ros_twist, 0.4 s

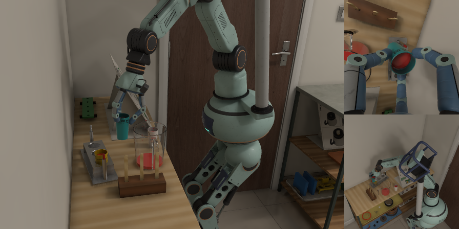R 484 381 232, 29 22 -93, 94 -26 23, 40, tips 0 -27 146, 25 14 146, -24 14 146. Base. Camera 576 1390 697, -22 -89 -41, -97 23 3

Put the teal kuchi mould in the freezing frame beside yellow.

twist: {linear: {x: 0.126, y: -0.160, z: -0.030}, angular: {x: 0.00, y: 0.00, z: -0.21}}
gripper: {position: 0.025}
thumb: {thumb_x: 0.000, thumb_y: 0.000, thumb_z: 0.000}
index: {index_x: 0.000, index_y: 0.000, index_z: 0.000}
middle: {middle_x: 0.000, middle_y: 0.000, middle_z: 0.000}
cmd_vel: {linear: {x: 0.000, y: 0.000}, angular: {z: 0.000}}
